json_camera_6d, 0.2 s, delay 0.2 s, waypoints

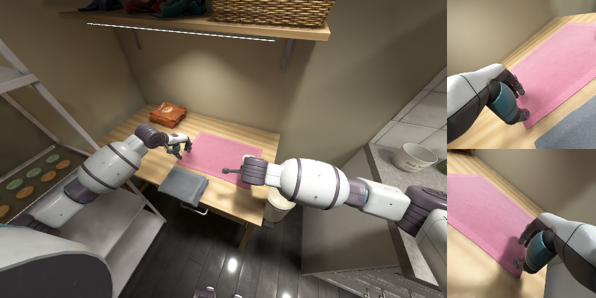R 108 127 739, 0 65 76, 23 -74 63, 38, tips 22 29 153, 30 87 154, 6 88 154. L -221 22 832, 1 64 77, -51 66 -55, 40, tips 21 -28 153, 30 -88 155, 6 -88 154. Base. Head 12 48. Camera 1507, 0 -67 -74
{"right": {"position": [0.108, 0.127, 0.739], "rotation": [-0.974, -0.172, 0.149, 0.227, -0.739, 0.634], "gripper": 0.038, "thumb": [0.022, 0.029, 0.153], "index": [0.030, 0.087, 0.154], "middle": [0.006, 0.088, 0.154]}, "left": {"position": [-0.221, 0.022, 0.832], "rotation": [0.859, 0.386, -0.335, -0.511, 0.662, -0.548], "gripper": 0.040, "thumb": [0.021, -0.028, 0.153], "index": [0.030, -0.088, 0.155], "middle": [0.006, -0.088, 0.154]}, "base": [0.000, 0.000, 0.000], "head": [0.209, 0.837]}

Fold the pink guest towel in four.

{"right": {"position": [0.114, 0.137, 0.725], "rotation": [-0.971, -0.180, 0.155, 0.237, -0.713, 0.660], "gripper": 0.037, "thumb": [0.021, 0.028, 0.153], "index": [0.030, 0.088, 0.155], "middle": [0.006, 0.087, 0.154]}, "left": {"position": [-0.235, 0.024, 0.825], "rotation": [0.827, 0.421, -0.374, -0.562, 0.653, -0.508], "gripper": 0.040, "thumb": [0.021, -0.029, 0.153], "index": [0.030, -0.087, 0.155], "middle": [0.006, -0.087, 0.154]}, "base": [0.000, 0.000, 0.000], "head": [0.208, 0.837]}
